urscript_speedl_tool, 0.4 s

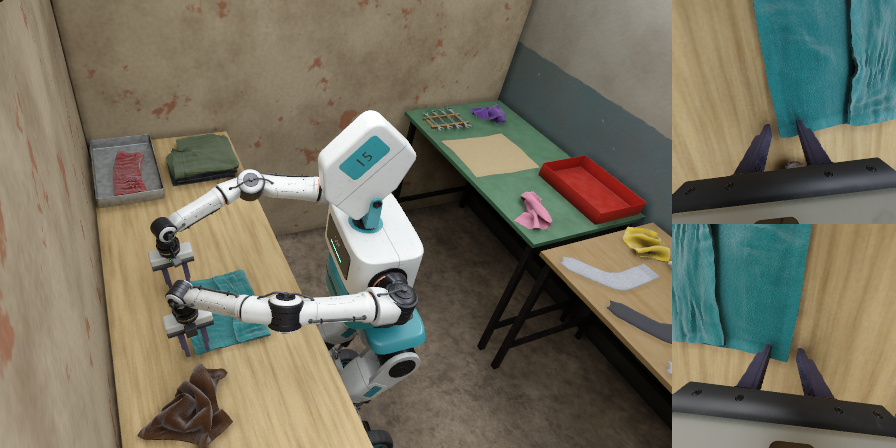R -379 1319 1137, 9 100 4, -92 10 -39, 47. L -273 1319 894, 9 99 4, 91 -10 39, 47. Base. Camera 2134, 7 66 75, 99 -11 0

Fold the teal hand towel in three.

speedl(in_tool([0.000, 0.000, 0.000, 0.00, 0.00, 0.00]), a=5) # right
rq_move(177) # right
speedl(in_tool([0.000, 0.000, 0.000, 0.00, 0.00, 0.00]), a=5) # left
rq_move(177) # left
set_base([0.000, 0.000, 0.000])
